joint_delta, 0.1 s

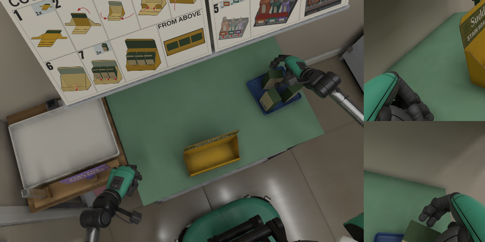R joints 35 56 -29 96 46 -55 50, 596 -325 103, 16 30 -94, 94 -33 6, 54, tips 15 12 125, 24 81 126, 6 81 125, -10 40 66, -22 39 60. L joints 54 84 -63 111 109 -37 -19, 459 260 120, -4 -30 -95, -83 55 -14, 0, tips 21 -44 80, 18 -47 124, 6 -44 74, -10 -40 66, -23 -39 60. Torso joints 270. Base. Camera 327 168 1134, 24 -11 -97, -42 -91 0

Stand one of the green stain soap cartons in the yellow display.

R493495497493492512500499t500501500i500500500m500500500r500500500l500500500 Lt500500500i499500500m500500500r500500500l500501501 B500500500
